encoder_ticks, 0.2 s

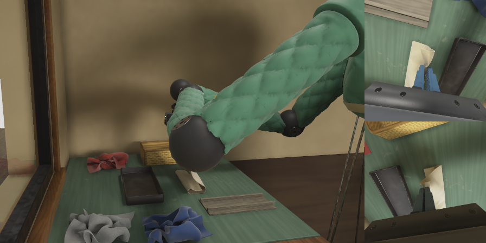R joints 38 6 -48 90 32 -108 -86, 746 107 136, 3 4 -100, -66 -75 -5, 2. L joints 38 43 -58 115 52 -99 16, 642 193 128, 3 4 -100, 67 74 5, 7. Torso joints 824. Base. Camera -20 1178 467, 56 -81 -18, -82 -57 1
2476,2112,1507,3076,2414,823,1064,2,2481,2540,1393,3357,2635,927,2233,7,824,0,0,2048

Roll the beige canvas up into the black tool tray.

2497,2089,1495,3019,2412,819,1058,0,2476,2546,1407,3326,2665,953,2201,6,824,0,0,2048
